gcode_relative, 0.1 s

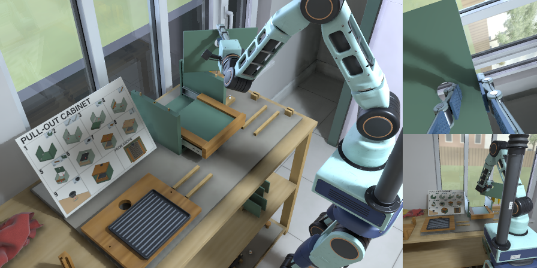R 625 -65 402, 75 -66 0, -3 -3 100, 29. Base. Camera -153 956 1119, 47 -56 -68, -76 -64 0

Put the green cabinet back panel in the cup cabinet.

G91 G1 X23.1 Y15.6 Z-0.1 A0.0 B0.5 C4.9 S0.4
